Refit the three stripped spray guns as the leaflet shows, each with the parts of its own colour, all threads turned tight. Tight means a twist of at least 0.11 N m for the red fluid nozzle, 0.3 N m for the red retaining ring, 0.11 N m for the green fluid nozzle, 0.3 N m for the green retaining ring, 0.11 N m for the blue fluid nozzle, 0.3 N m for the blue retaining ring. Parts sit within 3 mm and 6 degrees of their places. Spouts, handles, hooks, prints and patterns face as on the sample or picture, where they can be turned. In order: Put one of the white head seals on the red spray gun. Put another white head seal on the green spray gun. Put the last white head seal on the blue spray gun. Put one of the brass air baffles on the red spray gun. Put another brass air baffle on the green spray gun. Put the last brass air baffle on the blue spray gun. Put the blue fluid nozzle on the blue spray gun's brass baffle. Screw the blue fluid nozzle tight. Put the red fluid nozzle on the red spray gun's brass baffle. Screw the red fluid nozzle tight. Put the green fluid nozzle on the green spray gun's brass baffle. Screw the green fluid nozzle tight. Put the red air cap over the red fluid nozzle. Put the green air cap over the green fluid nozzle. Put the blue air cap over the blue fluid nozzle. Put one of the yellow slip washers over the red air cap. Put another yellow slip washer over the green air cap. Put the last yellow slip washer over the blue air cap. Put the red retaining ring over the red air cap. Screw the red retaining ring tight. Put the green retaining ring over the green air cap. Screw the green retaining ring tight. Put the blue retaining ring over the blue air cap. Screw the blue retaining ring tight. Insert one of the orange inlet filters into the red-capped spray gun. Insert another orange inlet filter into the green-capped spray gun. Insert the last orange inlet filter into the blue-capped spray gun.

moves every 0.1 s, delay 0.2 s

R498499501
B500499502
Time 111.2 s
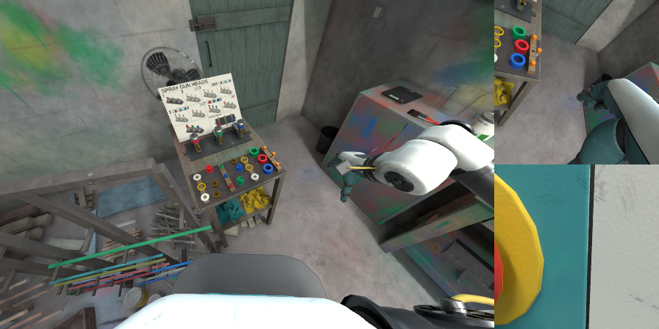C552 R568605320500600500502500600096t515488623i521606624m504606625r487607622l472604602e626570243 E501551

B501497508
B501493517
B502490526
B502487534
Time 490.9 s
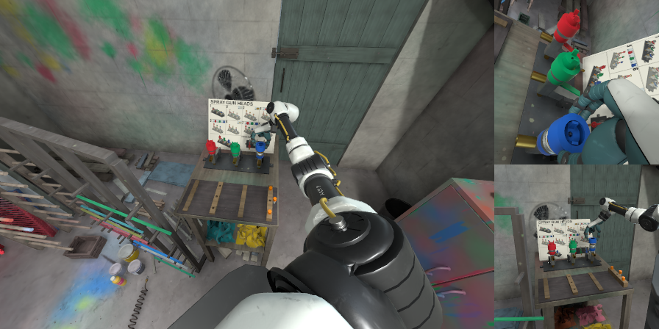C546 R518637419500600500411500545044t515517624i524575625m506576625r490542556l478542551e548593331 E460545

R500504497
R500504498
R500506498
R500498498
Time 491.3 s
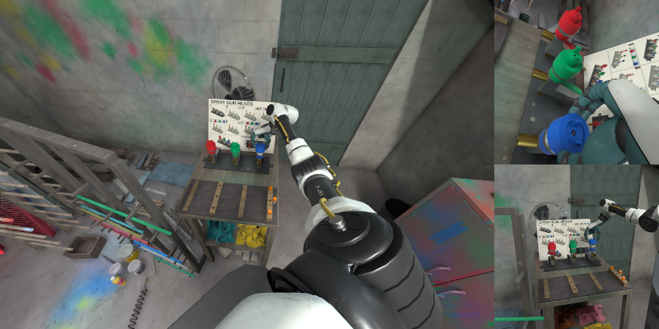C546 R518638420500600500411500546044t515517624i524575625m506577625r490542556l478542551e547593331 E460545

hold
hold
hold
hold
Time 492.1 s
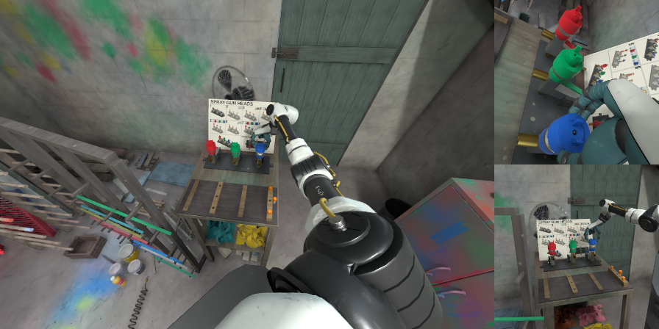C546 R518638419500600500411500545044t515517624i524576625m506577625r490542556l478542551e548593331 E460545

R499497497
hold
R499500498
R499503498
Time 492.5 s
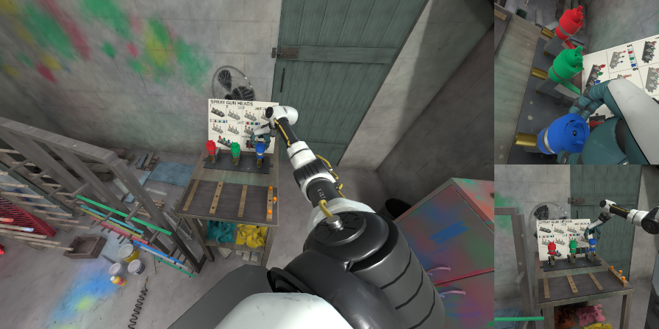C546 R517638419502600505411499545044t515517624i524576625m506577625r490542556l478542551e550595329 E460545

R499504498
R500504498
R500504498
R500502498
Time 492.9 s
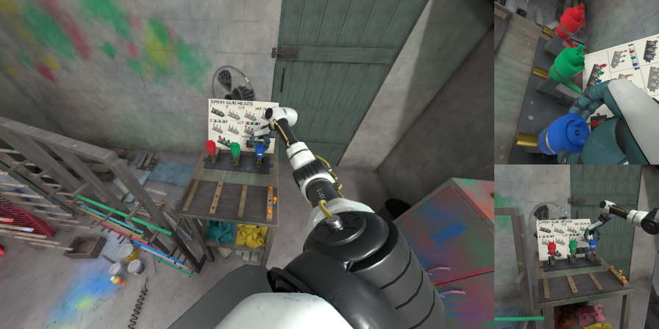C546 R517640419502600504411499545044t515517624i524576625m506577625r490542556l478542551e549596329 E460545

hold
hold
R499500498500513499500
R499500498500526499500
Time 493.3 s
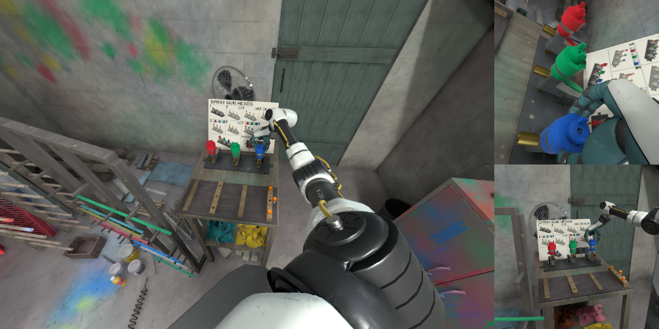C546 R517641419502600505411499545044t515517624i524575625m506576625r490542556l478542551e549596329 E460545

R499500498500533500500
R500500499500535500500
R500500499500535500500
R500500499500534500500
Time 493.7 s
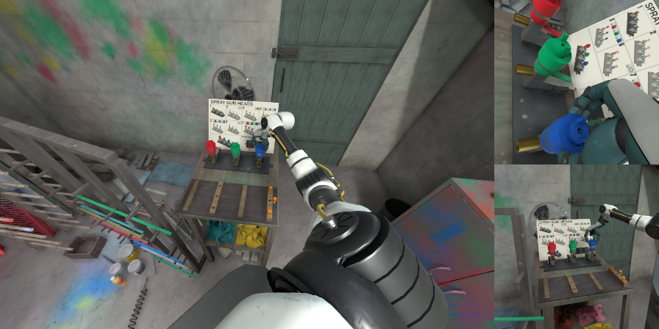C546 R517641419503600503434500575044t515517624i524575625m506577625r490542556l478542551e552602324 E460545

R500499498500522500500
R500499498500510500500
hold
hold
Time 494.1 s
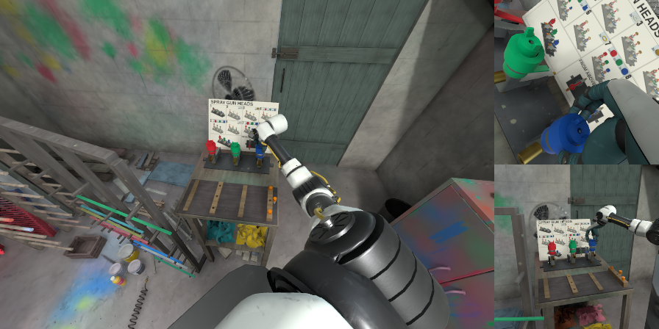C546 R518641419504600502460499592044t514517624i524575625m506577625r490542556l478542551e550607321 E460545

Rt502515498i499493499m500492498r500501500
Rt501505500i500498500m500497500
Rt500499500i500501500m500501500r500499500
Rt500497500i500503500m500503500r500499500
Rt500495500i500505500m500505500
Rt500484500i500517500m500516500r500500503l500499501
Ri500516500m500515500r500499504l501498505
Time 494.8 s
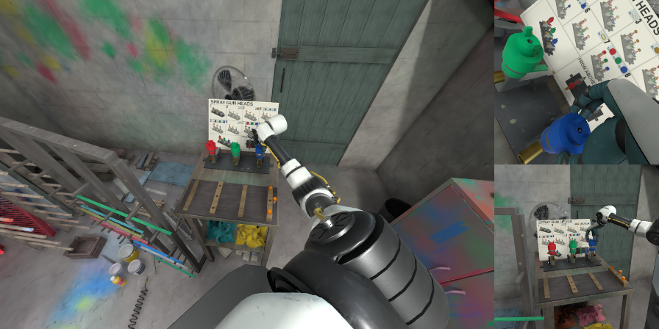C546 R518641419504600502460500592051t514513624i524579625m506580626r490542556l478542551e550607321 E460545

Rr500499507l500499504
Rl500499502
Rt501499500r500500504l500500502
hold
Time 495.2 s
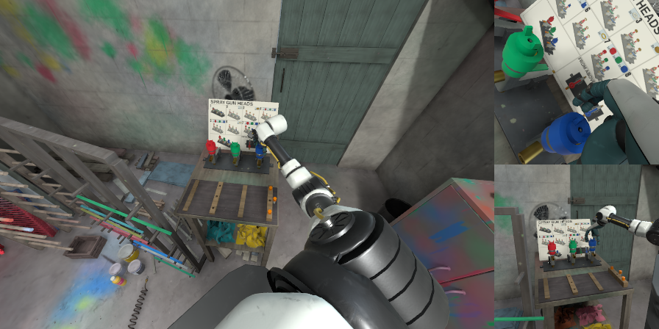C546 R518641419504600502460500592080t514499624i524595625m507595626r490541563l478540555e550607321 E460545

Rr500500502
Rl500500502
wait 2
R493498509499500502500
R486497517498500504500l501499501
R480497518
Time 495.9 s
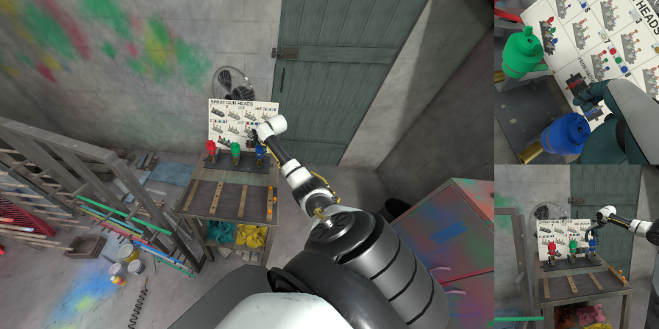C546 R518641419504600502460500592081t515499624i524595625m507595626r490541566l478540559e549606322 E460545

R480498511
R482498510501499500500t501506501m500499500
R486498513t499509501
R492498517501499500500t497511502
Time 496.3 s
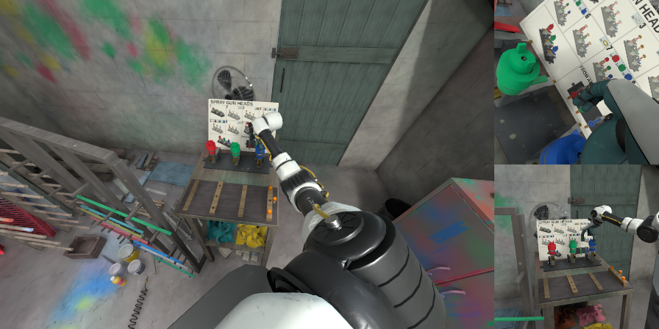C546 R511641425500600499460501592088t517492623i524595625m507595626r490541566l479539559e537603327 E460545

R498498518t494511501
R505498518t492511501
R512498515501499499500t489508500
R519499510501498499500t488505500
